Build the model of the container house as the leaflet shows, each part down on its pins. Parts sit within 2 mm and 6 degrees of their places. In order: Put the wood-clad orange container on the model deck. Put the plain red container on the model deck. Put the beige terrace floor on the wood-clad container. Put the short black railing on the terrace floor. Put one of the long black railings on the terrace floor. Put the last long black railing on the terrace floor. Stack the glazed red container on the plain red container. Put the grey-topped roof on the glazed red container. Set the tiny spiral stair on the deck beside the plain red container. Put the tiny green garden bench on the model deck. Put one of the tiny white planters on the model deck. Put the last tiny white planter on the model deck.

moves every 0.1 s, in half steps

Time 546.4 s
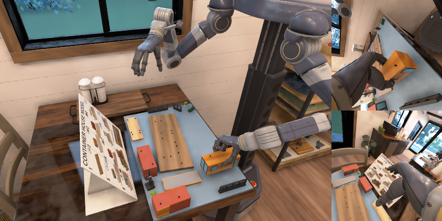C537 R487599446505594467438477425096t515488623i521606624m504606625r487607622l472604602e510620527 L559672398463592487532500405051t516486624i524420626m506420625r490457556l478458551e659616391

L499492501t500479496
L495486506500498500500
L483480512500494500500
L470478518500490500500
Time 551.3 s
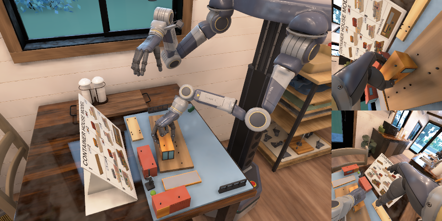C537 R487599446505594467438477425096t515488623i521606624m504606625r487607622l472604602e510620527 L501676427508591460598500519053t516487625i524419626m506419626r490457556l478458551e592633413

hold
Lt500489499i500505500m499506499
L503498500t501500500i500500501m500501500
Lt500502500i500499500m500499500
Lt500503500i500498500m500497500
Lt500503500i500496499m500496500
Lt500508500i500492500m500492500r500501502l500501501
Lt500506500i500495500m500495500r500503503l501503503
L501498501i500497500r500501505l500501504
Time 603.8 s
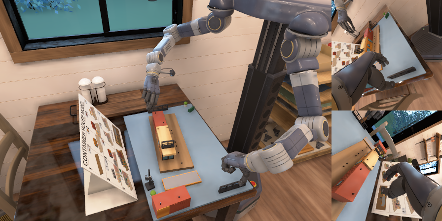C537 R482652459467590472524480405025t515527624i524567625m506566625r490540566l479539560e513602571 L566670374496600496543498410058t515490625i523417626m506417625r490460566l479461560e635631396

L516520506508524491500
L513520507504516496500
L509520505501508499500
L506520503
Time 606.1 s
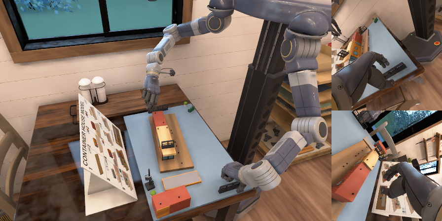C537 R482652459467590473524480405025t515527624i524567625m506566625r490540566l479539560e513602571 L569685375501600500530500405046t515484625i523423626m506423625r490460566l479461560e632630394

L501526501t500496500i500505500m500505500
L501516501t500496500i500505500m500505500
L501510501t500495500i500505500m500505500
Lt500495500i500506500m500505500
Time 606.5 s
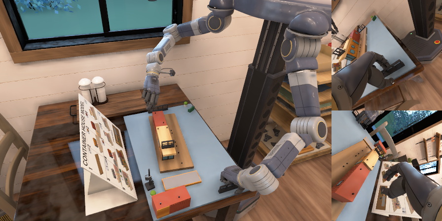C537 R482652459467590473524480405025t515527624i524567625m506566625r490540566l479539560e513602571 L569689375501600500530500405035t515479625i523429626m506430625r490460566l479461560e631630395

Lt500495500i500505500m500505500
Lt500495500i500506500m500505500
Lt500495500i500507500m500505500
Lt499494499i500508499m500505500
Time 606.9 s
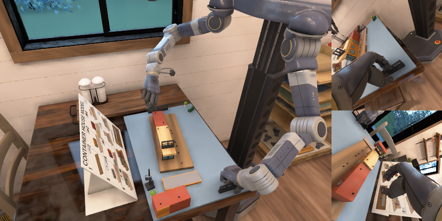C537 R482652459467590473524480405025t515527624i524567625m506566625r490540566l479539560e513602571 L569689375501600501530500405025t516474625i524432626m506436625r490460566l479461560e631630395

Lt499494500i500509499m500505500
Lt500495500i500509499m500505500
Lt500496500i500507499m500505500
Lt500495500i499507499
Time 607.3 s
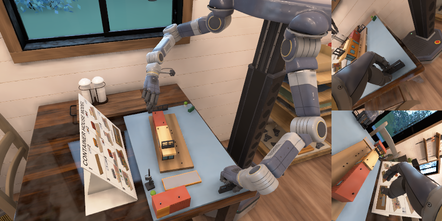C537 R482652459467590473524480405025t515527624i524567625m506566625r490540566l479539560e513602571 L569689375501600500530500405012t515468625i524441626m506442625r490460566l479461560e631630395

L503502500t500495500
Lt500497499i499501500m500501499
Lt501494498i499503499m500503498r500500498l500500499
Lt502490496i499505498m500506497r500500497l501500497
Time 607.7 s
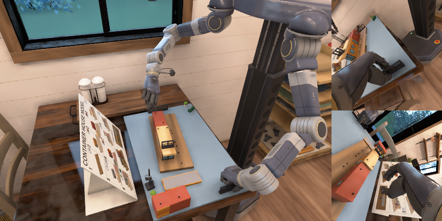C537 R482652459467590473524480405025t515527624i524567625m506566625r490540566l479539560e513602571 L569689375501600500530500405009t515467624i523443625m506443625r490460565l478461559e631630395

Lt502489496
L501500501t501488496i499505498r500500497l501499497
L503492503r500500497l501499497
L503480503
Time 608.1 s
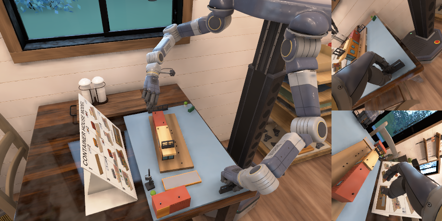C537 R482652459467590473524480405025t515527624i524567625m506566625r490540566l479539560e513602571 L569688375501600500530500405008t515466624i523443625m507444625r490460561l479460555e632630395

L501464501r500500497l500500498
L501452501
L501452501t501489497r500499497l500500498
L501460501
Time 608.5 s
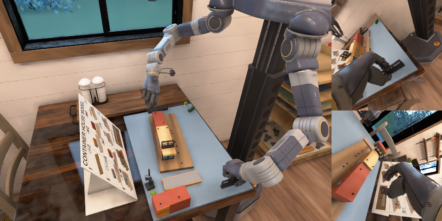C537 R482652459467590473524480405025t515527624i524567625m506566625r490540566l479539560e513602571 L569679375501600500530500405008t515466624i523443625m507444625r490460558l479460553e633630394

L501474501
L501486501r500499498l500499499
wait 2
Lr499499499l500499499
hold
L499498501
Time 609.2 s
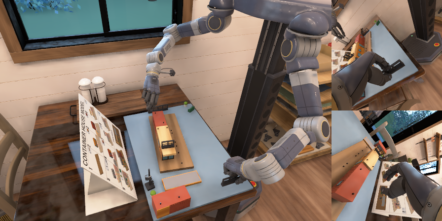C537 R482652459467590473524480405025t515527624i524567625m506566625r490540566l479539560e513602571 L569676375501600500530500405008t515466624i523443625m507444625r490458556l478459551e633629393

R501500501499504499500 L497492503
R501498501497510497500 L493482507500498500500
R501498501493516496500 L480472519500494500500
R501498501491522495500 L463464531500490500500
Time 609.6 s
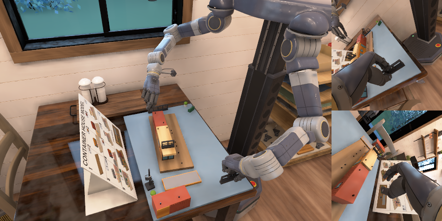C537 R482652459466590473517477404025t515527624i524567625m506566625r490540566l479539560e514603572 L567673377501600500532500405008t515466624i523443625m507444625r490458556l478458551e632629393

R503500503491526492500 L448462542500480500500e483504501
R501500501488528492500e528538502 L438464546500472500500e483506506
R500498500490526493500 L441470546501466501500e485512513
R501498501493522493500 L446474543501464501500
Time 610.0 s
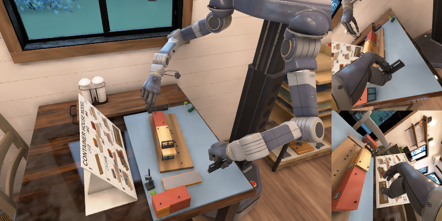C537 R482652459467590473497470405025t515527624i524567625m506566625r490540566l479539560e520611573 L554665386501600500550500413008t515466624i523443625m507444625r490458556l478458551e629631395

R501498501494518495500 L449476540501464501500
R502498504494512497500 L448478542500464500500
R500498506496508499500 L446478543499464501500
R500500503 L446478543499464501500
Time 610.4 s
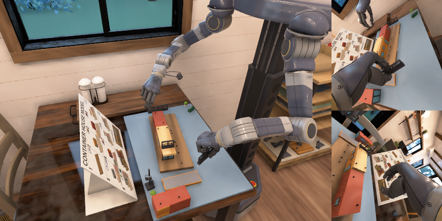C537 R482652460466590472486466407025t515527624i524567625m506566625r490540566l479539560e526618572 L542661394501600500571500430008t515466624i523443625m507444625r490458556l478458551e625634398

R501500499500502500500 L449480540500464500500
L449482540501464501500
L446480540501464501500
L448480542500464500500
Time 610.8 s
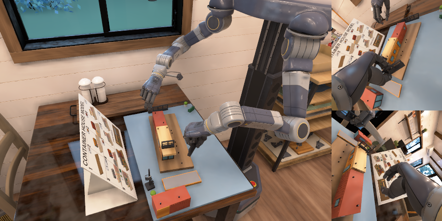C537 R482652459466590473485466407025t515527624i524567625m506566625r490540566l479539560e527619571 L530657403501600501588500452008t515466624i523443625m507444625r490458556l478458551e620635401

L448480542499464501500e470496500
L448482542499464501500
L448482542500464500500
L448486542501464501500
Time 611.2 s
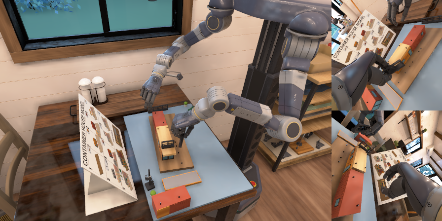C537 R482652459466590473485466407025t515527624i524567625m506566625r490540566l479539560e527619571 L517653412501600500597499478008t515466624i523443625m507444625r490458556l478458551e612634401

L445488542501464501500
L445492542500464500500
L441500546499464501500
L438510549499468501500
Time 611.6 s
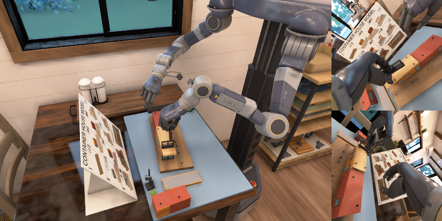C537 R482652459466590473485466407025t515527624i524567625m506566625r490540566l479539560e527619571 L504651421500600500600500505008t515466624i523443625m507444625r490458556l478458551e599631403

L448522542500476500500
L466532528501486501500
L484538515501494501500e493502507
L496538504
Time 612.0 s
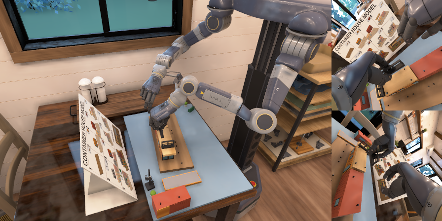C537 R481652460466590473485466407025t515527624i524567625m506566625r490540566l479539560e527619571 L495658428501600500599499517008t515466624i523443625m507444625r490458556l478458551e592630406

L501530499
R503498500 L503524500
L503516497
L504508496
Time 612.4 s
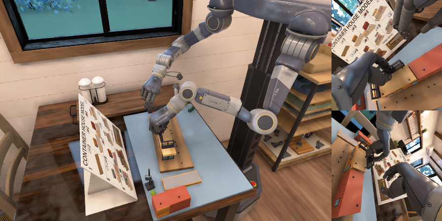C537 R482652459466590473485466407025t515527624i524567625m506566625r490540566l479539560e527619571 L495664427500600500599500517008t515466624i523443625m507444625r490458556l478458551e594632407

L504502496499498501500
L503500497
L503500497500500500500
hold
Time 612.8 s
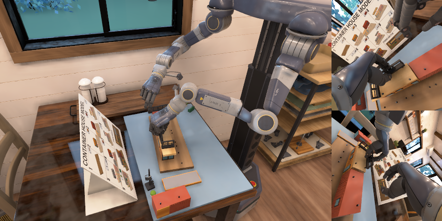C537 R482652460466590473485466407025t515527624i524567625m506566625r490540566l479539560e527619571 L495665427500600500598500517008t515466624i523443625m507444625r490458556l478458551e594632408

hold
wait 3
R504498498 L503498500
hold
hold
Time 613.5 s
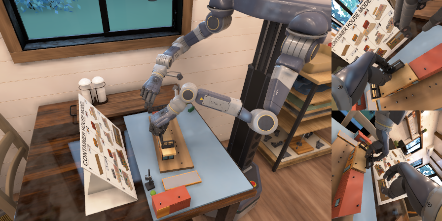C537 R482652459466590473485466407025t515527624i524567625m506566625r490540566l479539560e527619571 L495664426500600500598500517008t515466624i523443625m507444625r490458556l478458551e594632408

L503498500
Lt500489497i500505499m499506498r500499500
hold
L503502497
L504506496
